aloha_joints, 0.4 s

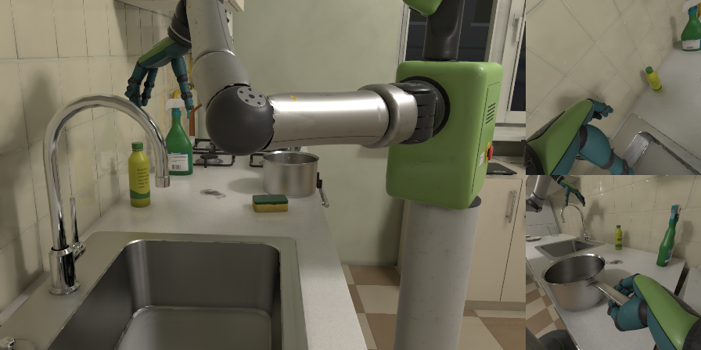R joints 67 46 -66 47 132 -92 -48, 571 -308 80, -49 44 -75, 55 83 14, 0, tips 21 55 114, 21 78 125, 4 62 121, -14 62 118, -29 64 111. L joints 89 72 -54 111 75 -97 43, 495 383 326, 0 0 -100, -98 -18 0, 96, tips 15 12 123, 21 -106 124, 4 -106 125, -13 -107 122, -28 -104 102. Camera -191 1043 435, 53 -80 -27, -83 -56 2
[1.559, 1.256, -0.951, 1.935, 1.305, -1.693, 0.749, 1.00, 0.015, 0.012, 0.123, 0.021, -0.106, 0.124, 0.004, -0.106, 0.125, -0.013, -0.107, 0.122, -0.028, -0.104, 0.102, 1.174, 0.795, -1.143, 0.826, 2.296, -1.598, -0.836, 0.00, 0.021, 0.055, 0.114, 0.021, 0.078, 0.125, 0.004, 0.062, 0.121, -0.014, 0.062, 0.118, -0.029, 0.064, 0.111]

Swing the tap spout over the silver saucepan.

[1.559, 1.257, -0.951, 1.936, 1.306, -1.693, 0.748, 1.00, 0.015, 0.012, 0.123, 0.021, -0.106, 0.124, 0.004, -0.106, 0.125, -0.013, -0.107, 0.122, -0.028, -0.104, 0.102, 1.174, 0.795, -1.144, 0.827, 2.296, -1.597, -0.835, 0.00, 0.026, 0.085, 0.080, 0.021, 0.078, 0.125, 0.005, 0.042, 0.108, -0.010, 0.042, 0.107, -0.022, 0.044, 0.104]
